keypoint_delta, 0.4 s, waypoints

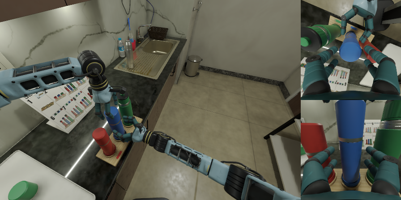R -147 547 321, -92 1 40, 40 0 92, 72, tips 19 -45 131, 19 43 131, -19 43 131, -19 -44 131. L -179 422 333, 0 100 0, -4 0 -100, 60, tips 21 39 131, 19 -38 131, -19 -41 131, -19 43 132. Base. Camera 1542, 0 74 68, 100 0 0

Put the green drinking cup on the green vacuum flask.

R550500503497498490504498508t500496500i500506500m500506500r500495500 L439485456526501484475501517t498509500i500489500m500493500r500504500 B500500500
